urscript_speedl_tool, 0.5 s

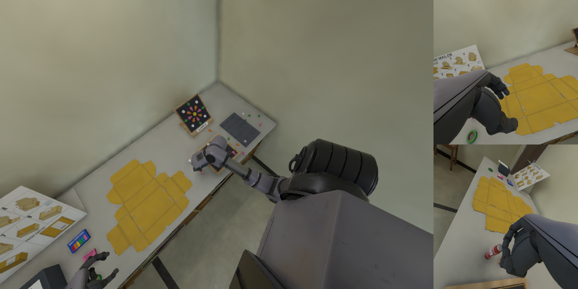R -87 792 229, 1 100 0, -95 1 -32, 0, tips 15 39 108, 21 50 109, 5 44 69, -12 41 61, -27 39 55. L -383 647 -166, 23 94 26, 76 -1 -64, 50, tips 15 -14 124, 23 -79 125, 5 -79 125, -11 -41 66, -27 -38 59. Base. Head -60 65. Camera 1660, 0 90 43, 100 0 0

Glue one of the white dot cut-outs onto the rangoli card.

speedl(in_tool([-0.054, 0.015, 0.009, 0.00, 0.01, 0.37]), a=5) # right
rq_move(194) # right
set_thumb([0.000, -0.043, 0.003]) # right
set_index([0.004, 0.048, 0.001]) # right
set_middle([0.000, 0.000, 0.011]) # right
set_ring([0.000, -0.002, 0.010]) # right
set_little([-0.001, -0.002, 0.008]) # right
speedl(in_tool([0.000, 0.000, 0.000, 0.00, 0.00, 0.00]), a=5) # left
rq_move(121) # left
set_thumb([0.000, 0.000, 0.000]) # left
set_index([0.000, 0.000, 0.000]) # left
set_middle([0.000, 0.000, 0.000]) # left
set_ring([0.000, 0.000, 0.000]) # left
set_little([0.000, 0.000, 0.000]) # left
set_base([0.000, 0.000, 0.000])
set_head([0.00, 0.00])
